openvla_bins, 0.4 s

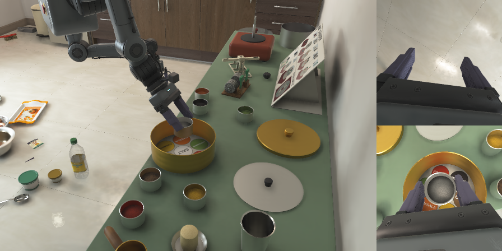R -16 -14 999, 59 79 19, -44 51 -74, 62. L -167 -225 1701, 12 88 46, -99 13 2, 94. Base. Camera 1352, 0 -83 -56

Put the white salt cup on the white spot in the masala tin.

128 138 136 128 128 128 149 128 128 128 128 128 128 255 128 128 128
